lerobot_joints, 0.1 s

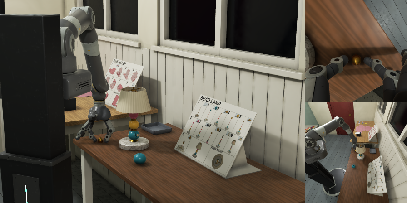R joints -17 74 -3 82 1 28 -97, 622 148 24, 0 0 -100, -15 99 0, 38, tips 0 -32 176, 30 113 166, 0 30 178, -30 112 166. Torso joints 904. Base. Camera -1378 -1000 749, 90 38 -23, 39 -92 0
{"j1.pos": -17.2, "j2.pos": 73.5, "j3.pos": -3.3, "j4.pos": 82.2, "j5.pos": 0.6, "j6.pos": 28.2, "j7.pos": -96.8, "grip.pos": 25, "thumb_x.pos": 0.0, "thumb_y.pos": -31.9, "thumb_z.pos": 176.0, "index_x.pos": 30.3, "index_y.pos": 112.8, "index_z.pos": 166.4, "middle_x.pos": 0.0, "middle_y.pos": 29.7, "middle_z.pos": 178.4, "ring_x.pos": -30.3, "ring_y.pos": 112.5, "ring_z.pos": 166.4, "t1.pos": 904.4, "forward.pos": 0.0, "left.pos": 0.0, "turn_left.pos": 0.0}

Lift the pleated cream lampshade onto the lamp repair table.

{"j1.pos": -17.2, "j2.pos": 72.1, "j3.pos": -3.3, "j4.pos": 83.3, "j5.pos": 0.4, "j6.pos": 28.6, "j7.pos": -96.8, "grip.pos": 25, "thumb_x.pos": 0.0, "thumb_y.pos": -32.0, "thumb_z.pos": 176.0, "index_x.pos": 30.3, "index_y.pos": 123.8, "index_z.pos": 157.8, "middle_x.pos": 0.0, "middle_y.pos": 29.1, "middle_z.pos": 178.4, "ring_x.pos": -30.3, "ring_y.pos": 123.6, "ring_z.pos": 157.8, "t1.pos": 904.4, "forward.pos": 0.0, "left.pos": 0.0, "turn_left.pos": 0.0}
